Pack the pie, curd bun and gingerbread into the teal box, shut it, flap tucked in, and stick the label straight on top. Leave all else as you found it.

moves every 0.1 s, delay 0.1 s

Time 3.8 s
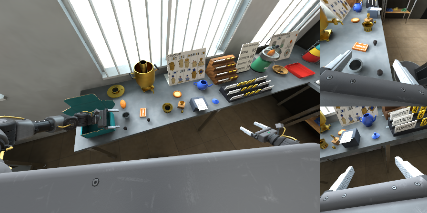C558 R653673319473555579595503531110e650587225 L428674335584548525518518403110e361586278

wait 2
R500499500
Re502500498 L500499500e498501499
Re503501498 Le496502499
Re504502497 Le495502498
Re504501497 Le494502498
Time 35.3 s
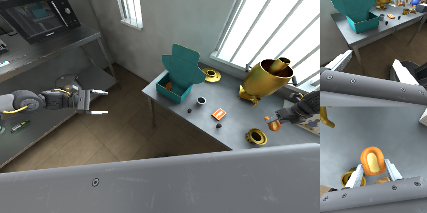C558 R657640313501600502600499502056e659551255 L428623335584548525518518403110e347557265

R446500527500482501500
R447499526501483500500e493497536
R446499526501483501500e491496539
R446497526500484501500
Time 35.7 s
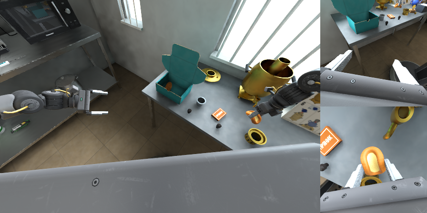C558 R636641323500600503597500526056e656551269 L428624335584548525518518403110e347557265

R446497525500484501500
R446495525500485500500
R446494523500486500500
R446492522500488500500
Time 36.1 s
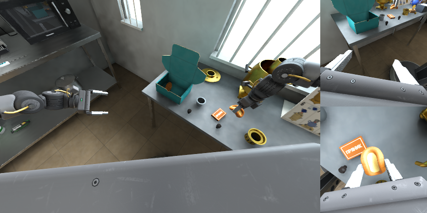C558 R615639333499600502589500545056e649550286 L428624335584548525518518403110e347557265

R445491522500489501500e473490543
R445490521500491501500e469485544 Le500501500
R445488520500493500500e464481544
R445487518500495500500e462482541
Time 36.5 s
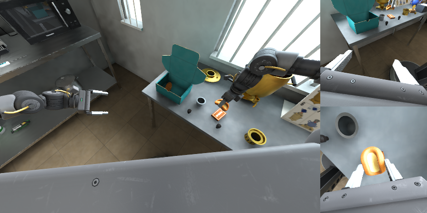C558 R593636342498600502582500557056e637545304 L428624335584548525518518403110e347558265

R445485518e460484538
R445484517e458482535
R446484518500501501500e456480532
R446485519500503500500e454483530
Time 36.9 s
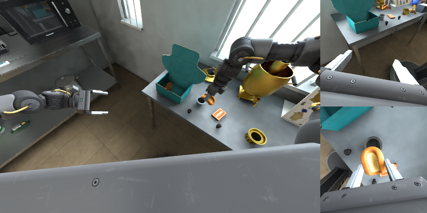C558 R571629349498600502581500558056e621538318 L428624335584548525518518403110e347557265

R446486520500504500500e451489528
R446489522500504500500e451492525
R448491525500504501500e447490522
R451496531500503500500e443490520
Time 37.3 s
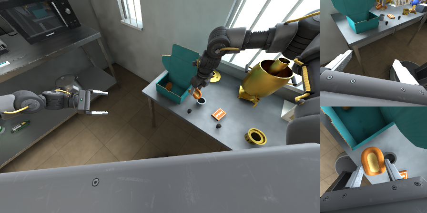C558 R550625358498600502585500553056e601534329 L428624335584548525518518403110e347558265

R455500535500502500500e442496517
R463507539499500500500
R471512539499499500500
R484513533
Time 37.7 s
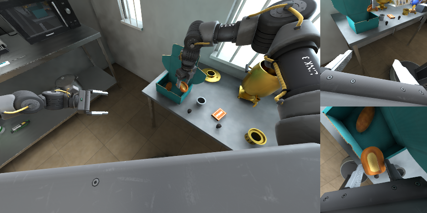C558 R535627373499600500585501553056e579535335 L428624335584548525518518403110e347557265

R493511523500500499500
R500507512
R501503504
hold
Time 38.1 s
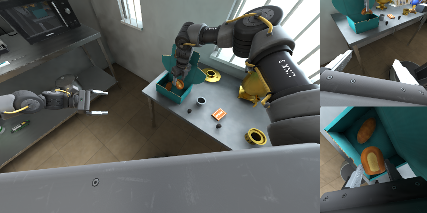C558 R533630380500600500585500553056e571538336 L428624335584548525518518403110e347557265

R500499500
hold
hold
R501508501
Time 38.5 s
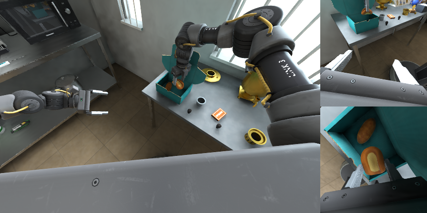C558 R533630380500600500585500553056e571538336 L428624335584548525518518403110e347557265

R502517501
R503529502
R503536503500501500500
R503542502
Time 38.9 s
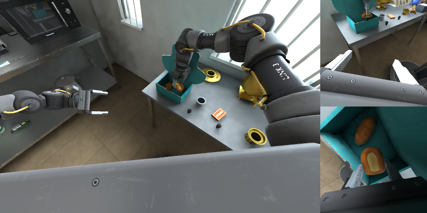C558 R534640380500600500585500552056e569545337 L428624335584548525518518403110e347557265

R502542502
R501538501
R500532500
R500523500
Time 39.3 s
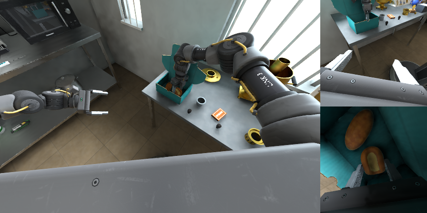C558 R534655381500600500585500552056e566556337 L428624335584548525518518403110e347557265

R500517499500500500526
R500509500
hold
hold
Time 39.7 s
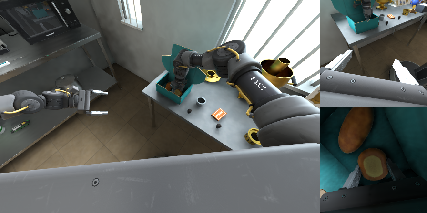C558 R534660381500600500585500552079e565559337 L428624335584548525518518403110e347557265

hold
hold
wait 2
R500491500
R500480500
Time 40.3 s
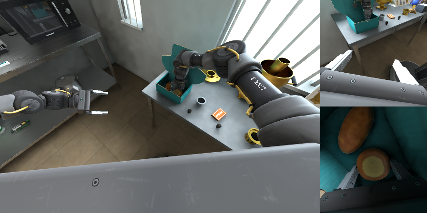C558 R534659381500600500585500552082e565559337 L428624335584548525518518403110e347557265

R500466500
R500457499
R501449499
R502447496500501500500
